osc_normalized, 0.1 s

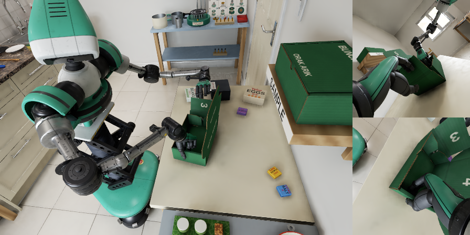R 531 -122 42, 11 -34 -93, 22 93 -31, 5, tips 14 31 124, 24 51 124, 6 52 123, -10 43 56, -22 42 51. L 567 178 106, 11 -76 -64, 8 64 -76, 45, tips 15 -17 125, 23 -77 125, 6 -78 125, -10 -40 66, -22 -39 59. Base. Camera 681 -636 784, -23 69 -69, 97 20 -11

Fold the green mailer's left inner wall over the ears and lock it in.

[-0.002, 0.002, -0.002, 0.000, 0.000, 0.000, 1.00, 0.000, 0.000, 0.000, 0.000, 0.000, 0.000, 0.000, 0.006, 0.006, 0.000, 0.000, 0.000, 0.000, 0.000, 0.000, 0.010, -0.078, 0.009, 0.031, -0.019, -0.062, -0.15, 0.000, 0.000, 0.000, 0.000, 0.000, 0.000, 0.000, -0.006, 0.001, 0.000, 0.000, 0.000, 0.000, 0.000, 0.000, 0.000, 0.000, 0.000]
